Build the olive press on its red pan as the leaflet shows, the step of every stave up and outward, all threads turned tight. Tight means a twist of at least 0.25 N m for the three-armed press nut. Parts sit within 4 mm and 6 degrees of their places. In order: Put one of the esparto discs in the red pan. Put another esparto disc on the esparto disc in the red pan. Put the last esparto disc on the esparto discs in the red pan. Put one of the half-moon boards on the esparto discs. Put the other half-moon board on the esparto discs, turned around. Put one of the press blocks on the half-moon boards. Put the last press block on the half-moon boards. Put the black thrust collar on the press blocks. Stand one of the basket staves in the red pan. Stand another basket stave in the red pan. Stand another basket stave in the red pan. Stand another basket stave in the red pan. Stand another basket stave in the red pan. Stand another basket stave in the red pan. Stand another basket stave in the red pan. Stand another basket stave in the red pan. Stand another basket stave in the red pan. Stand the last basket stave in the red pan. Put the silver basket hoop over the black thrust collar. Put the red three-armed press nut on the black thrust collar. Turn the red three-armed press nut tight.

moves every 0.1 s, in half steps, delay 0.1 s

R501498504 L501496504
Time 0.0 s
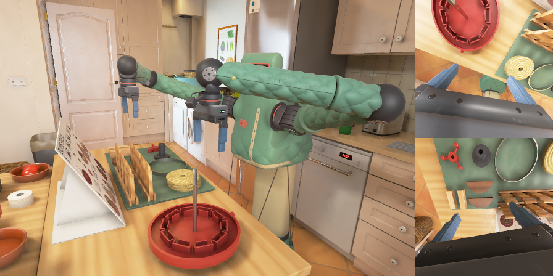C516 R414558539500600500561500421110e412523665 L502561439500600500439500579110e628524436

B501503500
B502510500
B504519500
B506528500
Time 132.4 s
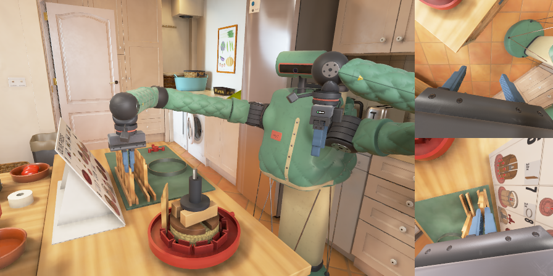C516 R436587448500600500411500454006e440539575 L577556416500600500554500584076e691536376

R502430501
R507416496500492500500
R514412490498480500500
R530434480499458502500
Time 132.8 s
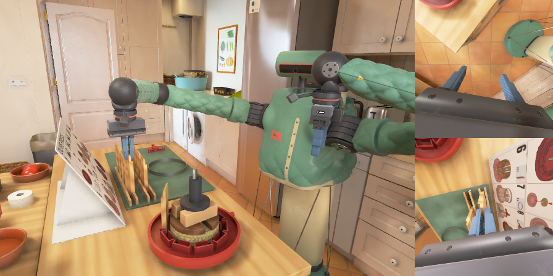C516 R437571447500600500413500450006e442532573 L577556416500600500554500584076e691536376

R548460468499438502500e513488452
R559486455499420502500e513500443
R570502446497406503500e512512438
R572510448497404505500
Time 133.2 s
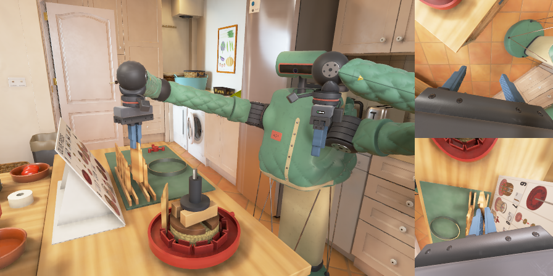C516 R448565438499600498450498413006e445531563 L577556416500600500554500584076e691536376

R572510448497404507500
R572510448499402506500
R572510448499402506500
R570514448499406506500
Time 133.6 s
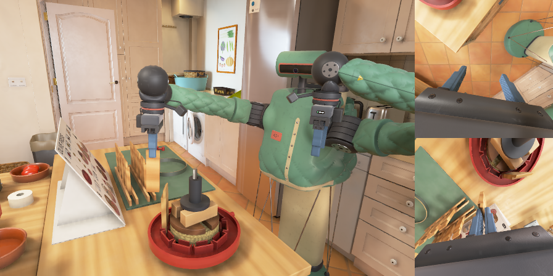C516 R464568426496600496522497403006e448534551 L577556416500600500554500584076e691536376

R567516451499410506500
R551520463501430506500e519516448
R536524477501452504500
R520518489499472502500
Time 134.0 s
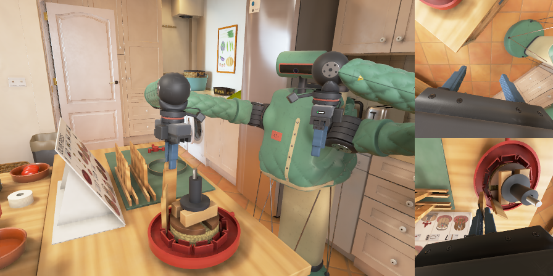C516 R477573416495600494574500432006e451537541 L577556416500600500554500584076e690536376

R508510498498488500500
hold
R501498504
R500498502
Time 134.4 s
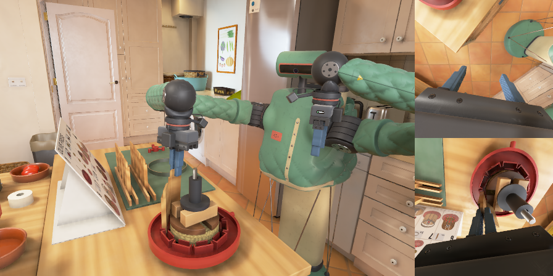C516 R479575415495600493580499440006e451538541 L577556416500600500554500584076e691536376

R500498502500500502500
hold
hold
R499500504
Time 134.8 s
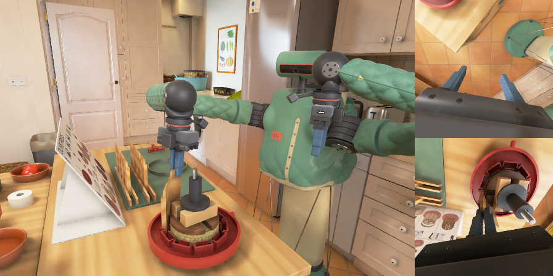C516 R479575415494600493580500440006e451538541 L577556416500600500554500584076e691536376

R499504504500500502500
R501506504
R503504503
R503502505
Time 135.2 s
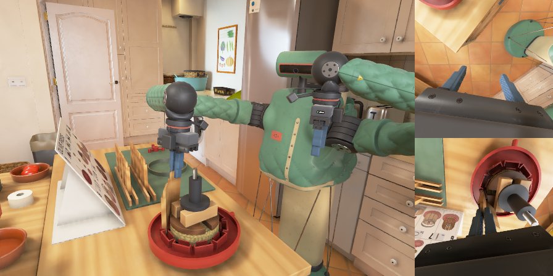C516 R479577415494600493580501440006e451538541 L577556416500600500554500584076e691536376

R504500507
R501500506502500500500
R501504504503500497500
R498510499507500494500
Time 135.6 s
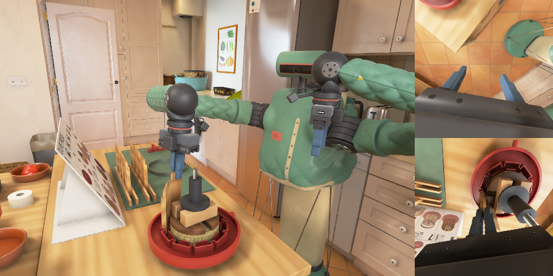C516 R479578415493600493580501440006e451539541 L577556416500600500554500584076e691536376

R495516495508500492500
R494518493509500494500
R495516495507500494500
R496508499505500497500
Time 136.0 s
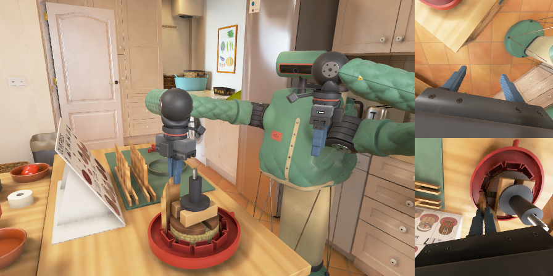C516 R478582413498600499580501440006e452542537 L577556416500600500554500584076e691536376

hold
hold
R501498504498500500520
hold
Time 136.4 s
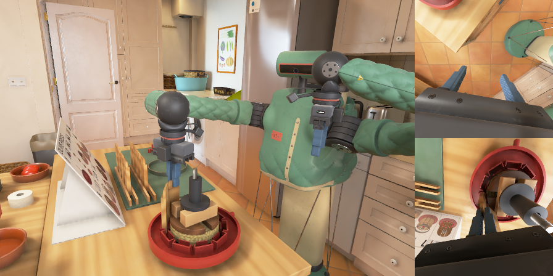C516 R478582413499600501580501440006e452542537 L577556416500600500554500584076e690536376

hold
R500492502
R501478504
R501460504
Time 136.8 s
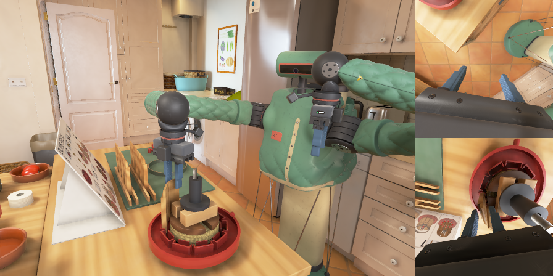C516 R478582413499600500580501440026e452541537 L577556416500600500554500584076e691536376

R498436509500506500500
R494416516500514500500
R482414535500532500500
R468418555500552500500
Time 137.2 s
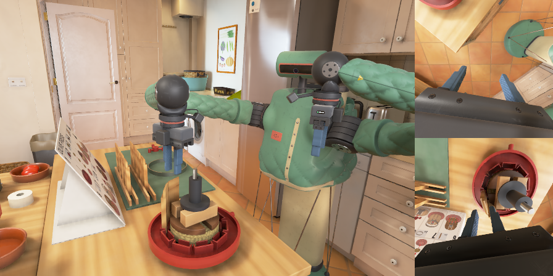C516 R476567415499600500574501433026e453533540 L577556416500600500554500584076e690536376

R456434576500572500500e485464559
R446440591500590500500e481464574
R443448598500594500500e481472576
R443452598500596500500e484476580
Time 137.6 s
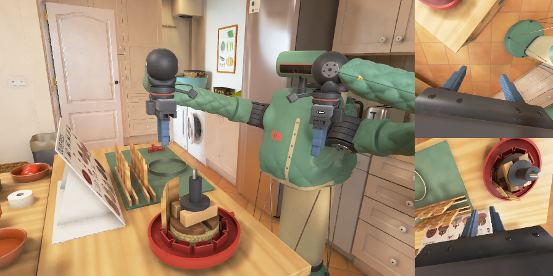C516 R466553432499600501524501403026e448524558 L577556417500600500554500584076e691536376

R445452595500598500500e487478583
R443450598500598500500e491476582
R443452598500598500500e493480582
R446462593500592498500e495484575
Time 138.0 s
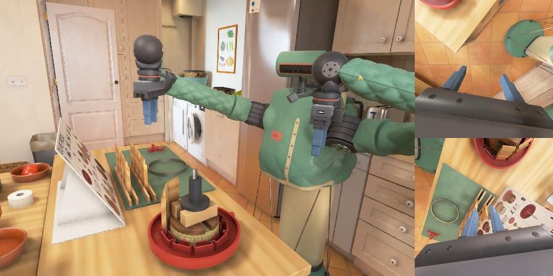C516 R453543453499600500452500412026e446518579 L577556416500600500554500584076e691536376

R453486581500580500500
R464518564500562500500
R478558538500538500500
R490588517500518500500
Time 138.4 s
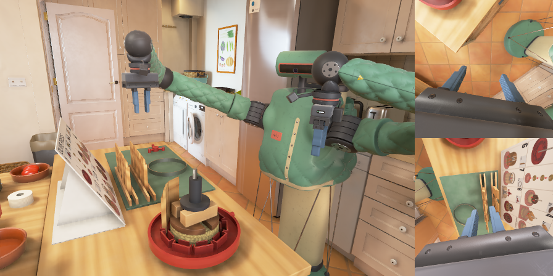C516 R443544469500600500413500450026e444520593 L577556417500600500554500584076e691536376

R497608507e485548506
R501616504e484552504
R501614506e485552499
R501604504
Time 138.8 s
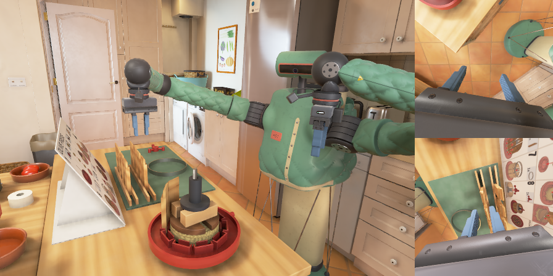C516 R443569470500600500411500455026e441530596 L577556416500600500554500584076e691536376

R501584504
R501564504
R501538504
R500518502
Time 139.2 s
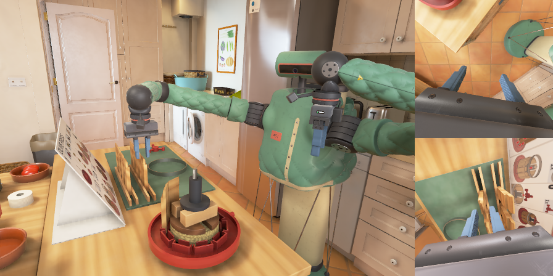C516 R443586470500600500411500454026e439537597 L577556416500600500554500584076e691537376

R500502502
hold
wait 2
R500496502500500500474
hold
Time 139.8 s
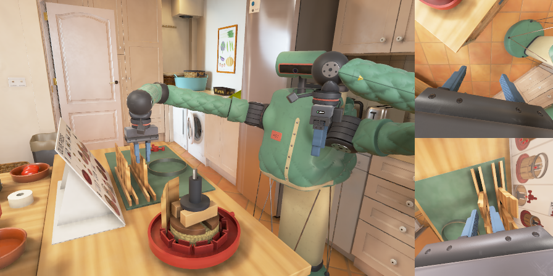C516 R443588470500600500411500454026e439538597 L577556416500600500554500584076e691536376

hold
R501498504
hold
hold
hold
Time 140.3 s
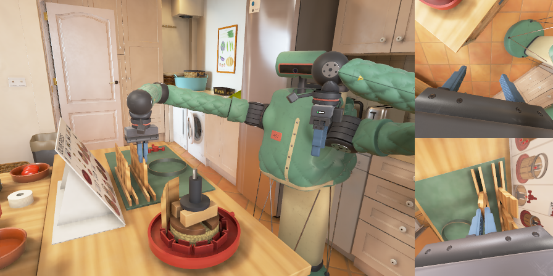C516 R443588470500600500411500454006e439537597 L577556416500600500554500584076e691536376

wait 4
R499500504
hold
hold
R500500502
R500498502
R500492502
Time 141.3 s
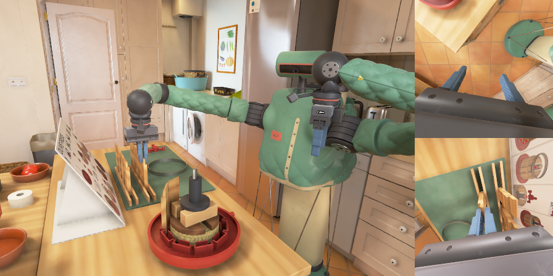C516 R443588470500600500411500454006e439538597 L577556416500600500554500584076e691536376

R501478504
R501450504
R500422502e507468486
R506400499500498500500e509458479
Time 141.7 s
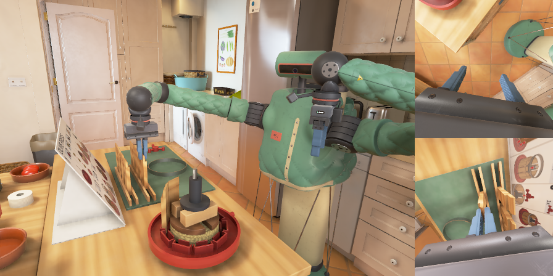C516 R442581470500600500411500454007e440533596 L577556416500600500554500584076e691536376

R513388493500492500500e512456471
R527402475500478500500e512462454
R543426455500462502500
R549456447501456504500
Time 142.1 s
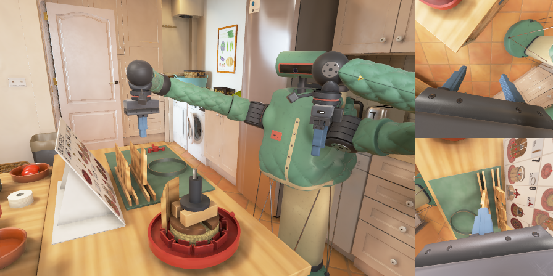C516 R447559466500600500417500444000e443524589 L578556416500600500554500584076e691536376

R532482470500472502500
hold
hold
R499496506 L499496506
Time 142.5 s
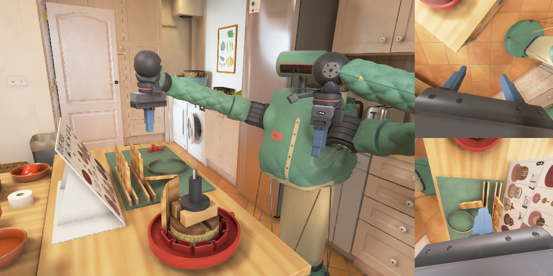C516 R452556460499600500428499431000e443523585 L577556416500600500554500584076e691536376

R502496501500500500500 L502498501
R502500501500502502540
R501506504497506503540
R501518512492518508540
